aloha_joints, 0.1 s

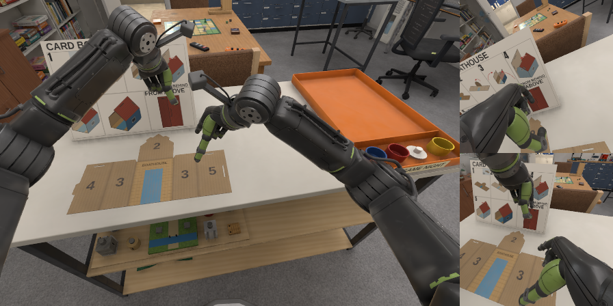R joints 63 18 -53 106 49 -84 78, 485 62 120, -14 53 -84, 99 8 -12, 69, tips 15 -10 124, 16 103 124, 6 44 74, -10 40 66, -21 39 60. L joints 82 25 -58 77 51 -92 63, 631 137 157, -4 -21 -98, -94 -31 11, 36, tips 15 -11 113, 15 -81 113, 6 -44 74, -10 -40 66, -21 -39 60. Torso joints 312. Base. Head -2 46. Camera 103 -3 481, 69 -3 -73, -4 -100 0
[1.427, 0.433, -1.016, 1.335, 0.890, -1.610, 1.094, 0.38, 0.015, -0.011, 0.113, 0.015, -0.081, 0.113, 0.006, -0.044, 0.074, -0.010, -0.040, 0.066, -0.021, -0.039, 0.060, 1.098, 0.309, -0.929, 1.856, 0.863, -1.465, 1.360, 0.72, 0.015, -0.010, 0.124, 0.016, 0.103, 0.124, 0.006, 0.044, 0.074, -0.010, 0.040, 0.066, -0.021, 0.039, 0.060, 0.312, 0.000, 0.000, 0.000, -0.039, 0.811]

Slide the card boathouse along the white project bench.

[1.472, 0.375, -1.048, 1.230, 0.897, -1.596, 0.964, 0.31, 0.015, -0.014, 0.108, 0.015, -0.079, 0.109, 0.006, -0.044, 0.075, -0.010, -0.040, 0.065, -0.021, -0.039, 0.059, 1.125, 0.195, -1.026, 1.766, 0.816, -1.398, 1.297, 0.72, 0.015, -0.010, 0.124, 0.016, 0.103, 0.125, 0.006, 0.044, 0.074, -0.010, 0.040, 0.067, -0.021, 0.039, 0.060, 0.312, 0.000, 0.000, 0.000, -0.041, 0.810]
